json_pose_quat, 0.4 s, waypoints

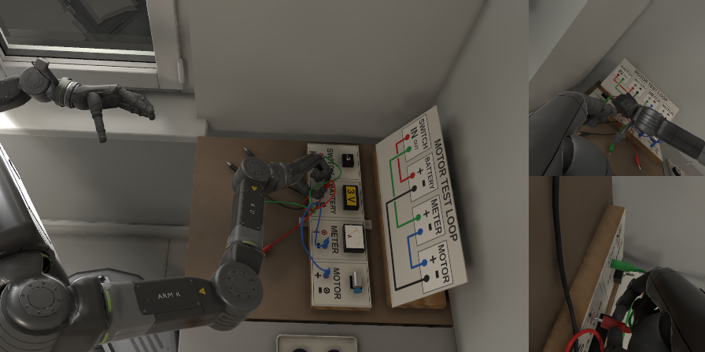R 664 -137 52, 53 -69 -50, 80 59 3, 0, tips 18 35 107, 20 55 109, 6 45 62, -10 43 56, -22 42 50. L 310 166 190, 7 -99 -15, -100 -7 -6, 96, tips 15 12 123, 21 -106 124, 4 -106 125, -13 -107 122, -28 -104 102. Base. Camera 132 -564 1202, 31 40 -86, 84 -54 6
{"right": {"position": [0.664, -0.137, 0.052], "rotation": [0.452, 0.397, 0.770, -0.214], "gripper": 0.000, "thumb": [0.018, 0.035, 0.107], "index": [0.020, 0.055, 0.109], "middle": [0.006, 0.045, 0.062], "ring": [-0.010, 0.043, 0.056], "little": [-0.022, 0.042, 0.050]}, "left": {"position": [0.310, 0.166, 0.190], "rotation": [0.429, 0.539, -0.532, 0.492], "gripper": 0.096, "thumb": [0.015, 0.012, 0.123], "index": [0.021, -0.106, 0.124], "middle": [0.004, -0.106, 0.125], "ring": [-0.013, -0.107, 0.122], "little": [-0.028, -0.104, 0.102]}, "base": [0.000, 0.000, 0.000]}

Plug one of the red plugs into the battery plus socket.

{"right": {"position": [0.664, -0.138, 0.050], "thumb": [0.019, 0.048, 0.100], "index": [0.021, 0.043, 0.101], "middle": [0.006, 0.044, 0.063], "little": [-0.022, 0.042, 0.051]}}
